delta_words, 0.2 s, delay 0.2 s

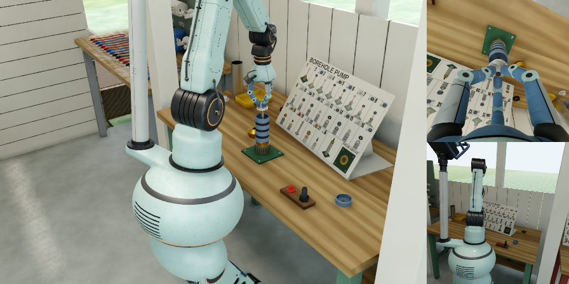R 142 660 1467, 0 100 1, -34 -1 94, 10, tips 0 -12 146, 12 7 146, -12 7 146. Base. Camera 880, -3 49 87, 100 6 0

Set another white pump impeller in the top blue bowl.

R down 41 close 10t500508496i490493494m510496495
